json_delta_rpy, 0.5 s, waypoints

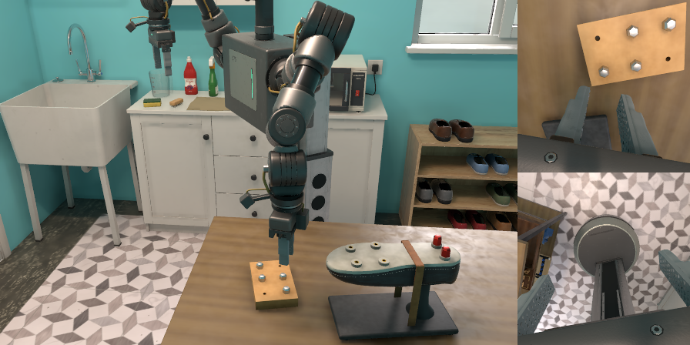R 382 -63 398, 0 0 -100, 0 -100 0, 110. L 339 678 128, -1 0 -100, -69 -72 1, 30. Camera 765 1437 726, -39 -82 -42, -90 44 -1

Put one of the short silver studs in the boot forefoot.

{"right": {"position": {"x": -0.4, "y": -0.4, "z": 0.1}, "rotation": {"roll": 0.0, "pitch": 0.0, "yaw": -0.1}}, "left": {"position": {"x": -0.8, "y": -0.5, "z": -59.0}, "rotation": {"roll": 0.1, "pitch": -0.3, "yaw": 23.6}}}
